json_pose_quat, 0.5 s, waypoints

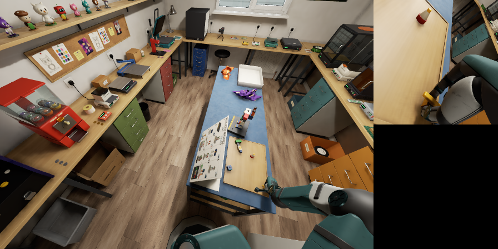R 476 307 829, 7 -8 -99, 72 69 -1, 7, tips 15 30 124, 15 61 125, 6 44 73. Base. Head 77 52. Camera -43 246 1688, 14 60 -79, 98 -22 0
{"arm": {"position": [0.476, 0.307, 0.829], "rotation": [0.048, 0.392, 0.918, -0.025], "gripper": 0.007, "thumb": [0.015, 0.030, 0.124], "index": [0.015, 0.061, 0.125], "middle": [0.006, 0.044, 0.073]}, "base": [0.000, 0.000, 0.000], "head": [1.348, 0.905]}

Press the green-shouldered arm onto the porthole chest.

{"arm": {"position": [0.563, 0.473, 0.837], "rotation": [0.048, 0.337, 0.940, -0.020], "gripper": 0.005, "thumb": [0.015, 0.032, 0.124], "index": [0.015, 0.060, 0.125], "middle": [0.006, 0.044, 0.072]}, "head": [1.349, 0.906]}
